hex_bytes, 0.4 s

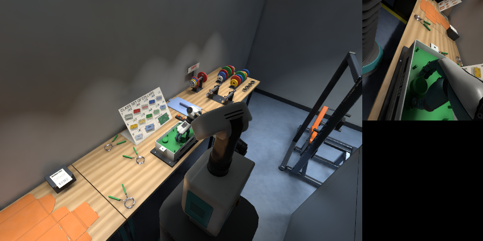R 65 1000 949, -3 100 -2, -79 -4 -61, 56, tips 15 10 124, 24 82 126, 6 81 126, -10 40 59, -21 40 54. Base. Camera 1099, 4 65 76, 100 -5 0

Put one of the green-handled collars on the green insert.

7FD7FF73E81A8088007127F582B8018008008008017ED8028028028317FB80782E800800800
